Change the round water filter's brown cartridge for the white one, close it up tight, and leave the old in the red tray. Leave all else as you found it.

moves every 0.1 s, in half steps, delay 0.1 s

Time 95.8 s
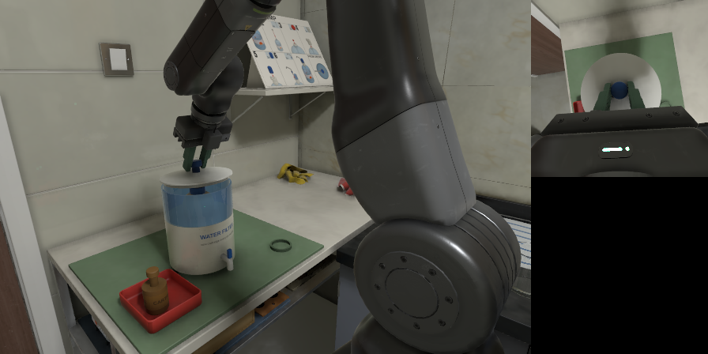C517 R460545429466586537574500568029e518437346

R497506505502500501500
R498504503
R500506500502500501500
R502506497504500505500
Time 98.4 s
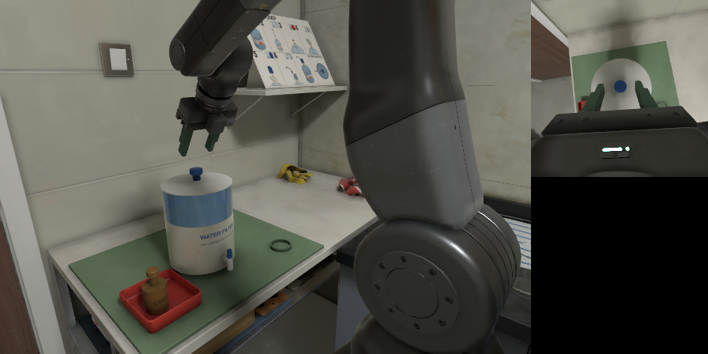C517 R463530426462582542574500568056e528433335

R516450484
R512466489
R507478493
R503488495
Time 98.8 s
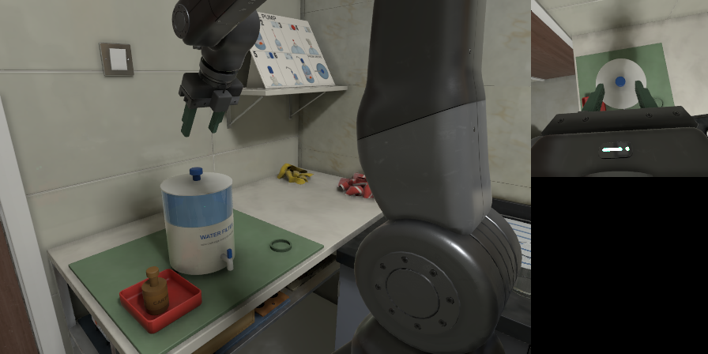C517 R466522423462582542574500568056e534432330

hold
hold
hold
hold
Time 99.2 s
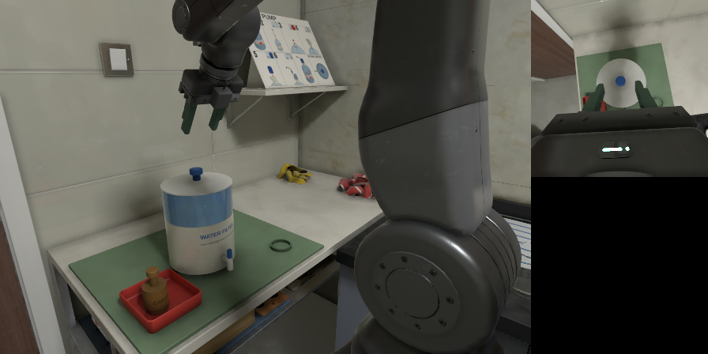C517 R466522423462582542574500568056e534432330

hold
hold
hold
hold
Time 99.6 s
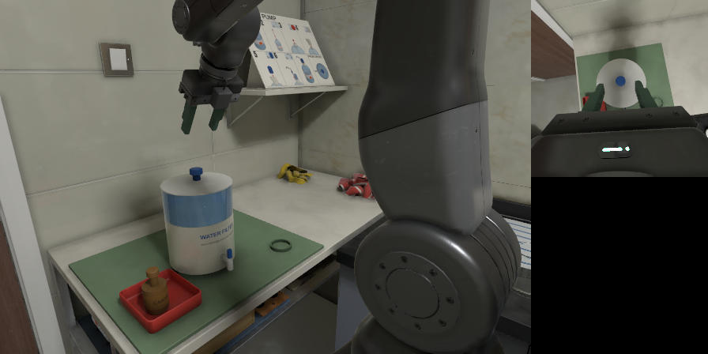C517 R466522423462582542574500568056e534432330

hold
hold
hold
hold
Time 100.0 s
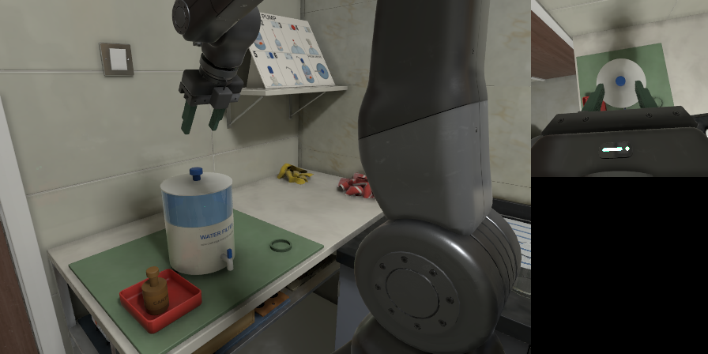C517 R466522423462582542574500568056e534432330

done
